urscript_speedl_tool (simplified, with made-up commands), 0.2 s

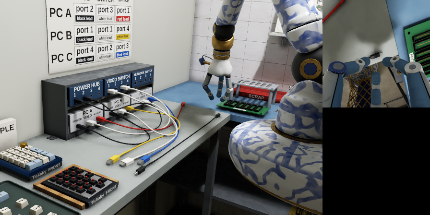R 230 302 1172, 5 99 14, 98 -8 18, 28, tips 0 -22 146, 18 11 146, -19 11 146. Base. Camera 383, 2 29 96, 100 -6 0

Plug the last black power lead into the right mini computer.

speedl(in_tool([-0.030, 0.007, 0.126, 0.15, -0.35, 0.58]), a=5)
rq_move(206)
set_thumb([0.000, 0.000, 0.000])
set_index([0.000, 0.000, 0.000])
set_middle([0.000, 0.000, 0.000])
set_base([0.000, 0.000, 0.00])
